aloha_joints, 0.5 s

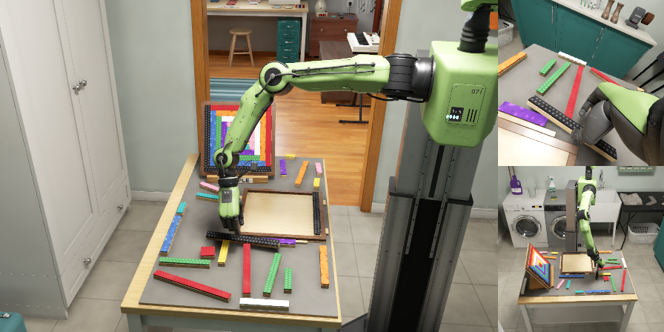R joints -65 84 68 33 88, 208 -582 78, -21 19 -96, 98 7 -20, 18, tips 15 24 125, 15 71 126, 6 44 74, -10 40 66. Torso joints 855. Base. Camera 1377 -251 946, -85 -22 -47, -25 97 0
[-1.141, 1.473, 1.186, 0.579, 1.533, 0.19, 0.015, 0.024, 0.125, 0.015, 0.071, 0.126, 0.006, 0.044, 0.074, -0.010, 0.040, 0.066, 0.855, 0.000, 0.000, 0.000]

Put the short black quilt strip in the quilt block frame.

[-1.141, 1.468, 1.229, 0.488, 1.505, 0.19, 0.015, 0.023, 0.125, 0.015, 0.070, 0.126, 0.006, 0.044, 0.074, -0.010, 0.040, 0.066, 0.855, 0.000, 0.000, 0.001]
